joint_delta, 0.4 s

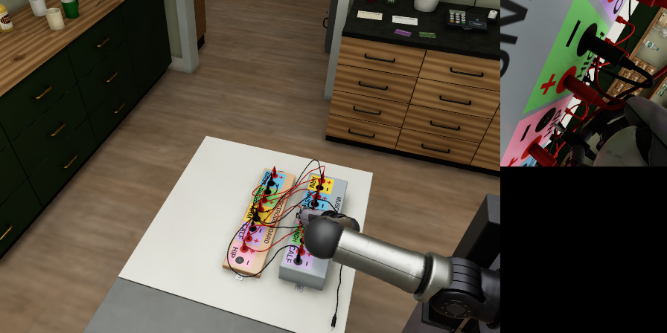R joints -1 98 44 111 -3 64 -26, -276 -521 112, -87 -23 -44, 31 -94 -12, 0, tips 15 30 90, 15 47 92, 5 38 53, -8 36 47. Torso joints 821. Base. Camera 646 -417 1185, -68 -22 -69, -32 95 1

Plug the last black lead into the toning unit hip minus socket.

R500499500500501500499500t504525482i506476480m500500500r500500500 B500500500
